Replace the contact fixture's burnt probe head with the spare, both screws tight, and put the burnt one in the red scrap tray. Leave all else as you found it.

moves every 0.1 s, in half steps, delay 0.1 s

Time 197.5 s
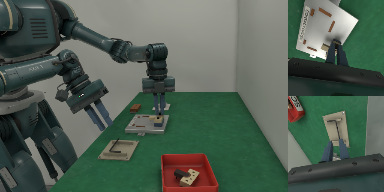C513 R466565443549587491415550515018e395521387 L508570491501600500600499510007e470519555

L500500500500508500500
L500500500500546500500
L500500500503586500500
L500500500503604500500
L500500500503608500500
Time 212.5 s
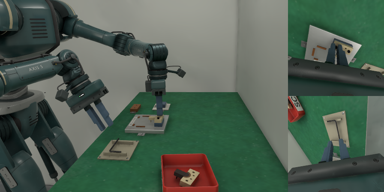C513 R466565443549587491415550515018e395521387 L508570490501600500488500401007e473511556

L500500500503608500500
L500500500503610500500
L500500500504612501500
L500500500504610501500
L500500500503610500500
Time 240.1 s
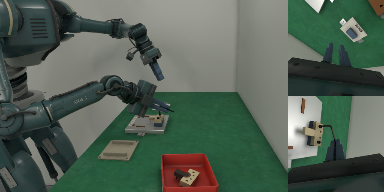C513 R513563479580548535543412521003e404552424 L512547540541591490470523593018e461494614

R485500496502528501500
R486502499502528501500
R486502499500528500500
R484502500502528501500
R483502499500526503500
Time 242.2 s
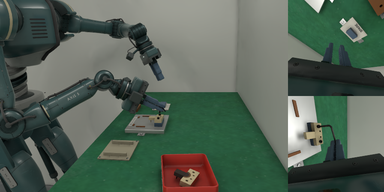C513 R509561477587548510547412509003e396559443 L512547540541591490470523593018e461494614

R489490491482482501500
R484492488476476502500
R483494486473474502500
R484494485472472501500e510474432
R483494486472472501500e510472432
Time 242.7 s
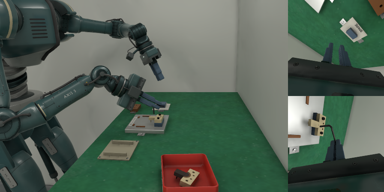C513 R505558474584552518542418539003e398555427 L512547540541591490470523593018e461494614

R483494486473474502500e510470439
R483494486473474502500
R484496485473472502500
R483498486474472500500
R483500486473474502500
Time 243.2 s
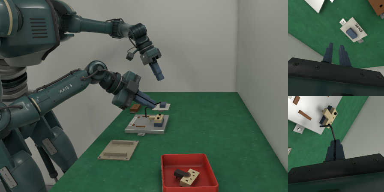C513 R500557470578558525529432567003e401546412 L512548540541591490470523593018e461494614

R483500486473474502500
R483502486473474502500
R482504484473472502500
R482506484473472502500
R484504485474474500500
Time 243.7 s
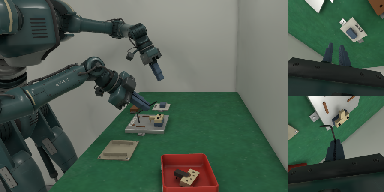C513 R496558467571565527512450586003e402539403 L512547540541591490470523593018e461494614

R483506486473474502500
R481506485472474501500
R482504484472474501500
R482506484473474502500
R482506484473474502500
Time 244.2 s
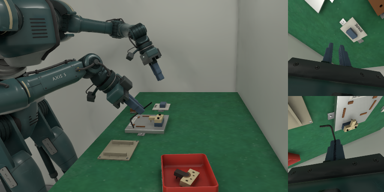C513 R490560462563573526487476596003e403530395 L512547540541591490470523593018e461494614

R482506484473472502500
R482504484473472502500
R482504484473474502500
R482506484473474502500
R482506484473474502500
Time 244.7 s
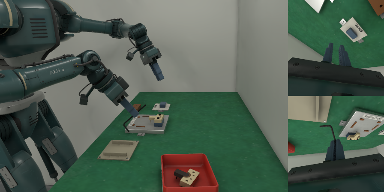C513 R486561458557579523465498594003e403525391 L512547540541591490470523593018e461494614

R482506484473474502500
R482508481472474501500
R482510481472474501500
R482512484473474502500
R484514482473474502500
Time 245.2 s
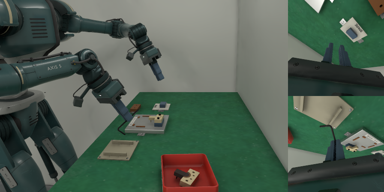C513 R481564453551585514441523578003e403519388 L512547540541591490470523593018e461494614

R484516482473474502500
R484516482474472500500
R484514482474474500500
R482514481472474501500
R484516482472474501500
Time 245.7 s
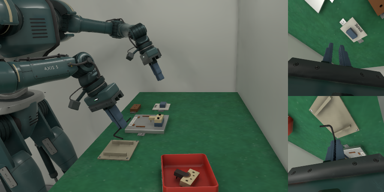C513 R477567448548587506426537555003e402517387 L512547540541591490470523593018e461494614

R484516482473474502500
R484516482473474502500
R484514482473474502500
R485516483476476502500
R490516487482482501500
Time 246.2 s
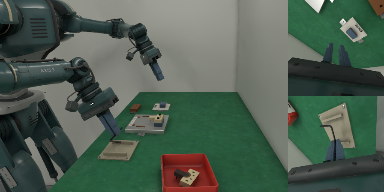C513 R472572443547588494415547522003e401515385 L512547540541591490470523593018e461494614

R493516492489490501500e501498498
R497516498494496501500e503500500
R500512500e502502501
R499508502
hold
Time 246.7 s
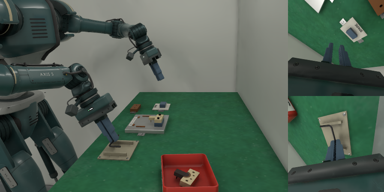C513 R471575442547588492414548515003e402515385 L512547540541591490470523593018e461494614

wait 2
R501502498
R501504498503498500500
R500508500
R500510500504498498500
R500510500503498500500
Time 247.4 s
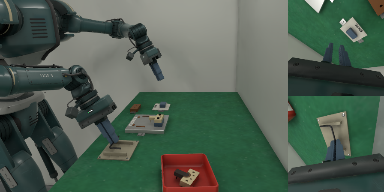C513 R471577442548588494414548515003e401515385 L512547540541591490470523593018e461494614

R500508500502498501500
R500506500
R500504500
hold
hold
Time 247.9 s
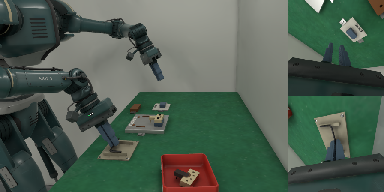C513 R471579442548588496413548515003e400515385 L512547540541591490470523593018e461494614

R500502500500500500510
R500502500500500500507
hold
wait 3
R498498499
R497494500
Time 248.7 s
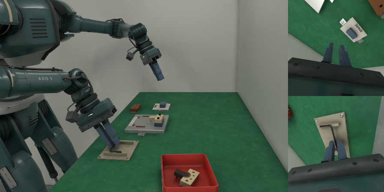C513 R471579442548588496413548515010e400515385 L512547540541591490470523593018e461494614

R494486501500500500520
R492476501
R492460501
R493442502
R494430501
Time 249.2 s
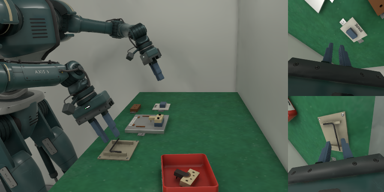C513 R469572442548588496413548515030e399513384 L512547540541591490470523593018e461494614

R494428501
R496440502
R497456500
R500476500
R500492500
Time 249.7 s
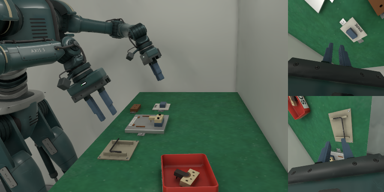C513 R468556442548588495413548515030e400507382 L512547540541591490470523593018e461494614

hold
hold
hold
hold
hold
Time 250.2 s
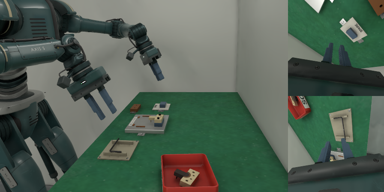C513 R468556442548588495413548515030e400507382 L512547540541591490470523593018e461494614

hold
hold
hold
hold
hold
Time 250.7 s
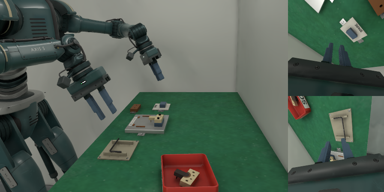C513 R468556442548588495413548515030e400507382 L512547540541591490470523593018e461494614

done
